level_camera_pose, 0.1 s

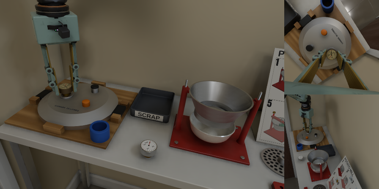R -251 348 618, 0 100 0, -87 0 -49, 45. Camera 425, 3 51 86, 100 -6 0
R437587405500600500413500451045

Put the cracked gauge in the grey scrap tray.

R437586405500600500413500451035
